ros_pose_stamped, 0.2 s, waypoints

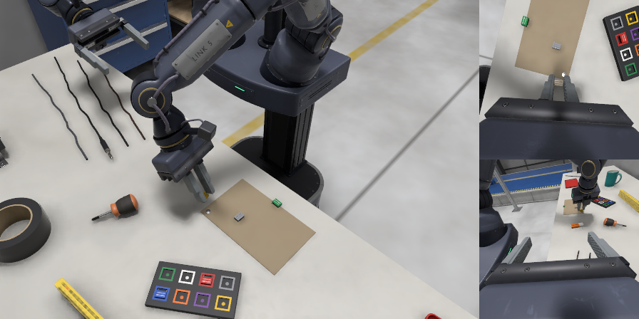R 456 -39 1036, -13 93 -36, 99 11 -6, 110. L 532 305 904, -8 42 -90, 98 19 0, 17. Camera 816 683 1486, -49 -48 -72, -70 72 0
right_pose: {position: {x: 0.4561, y: -0.0386, z: 1.0360}, orientation: {x: -0.562, y: -0.602, z: -0.357, w: 0.440}}
right_gripper: {position: 0.1100}
left_pose: {position: {x: 0.5319, y: 0.3048, z: 0.9039}, orientation: {x: -0.622, y: -0.751, z: -0.141, w: 0.169}}
left_gripper: {position: 0.0170}

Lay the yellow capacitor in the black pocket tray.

right_pose: {position: {x: 0.4560, y: -0.0387, z: 1.0361}, orientation: {x: -0.562, y: -0.602, z: -0.358, w: 0.440}}
left_pose: {position: {x: 0.5380, y: 0.3142, z: 0.9077}, orientation: {x: -0.643, y: -0.733, z: -0.145, w: 0.166}}
left_gripper: {position: 0.0132}
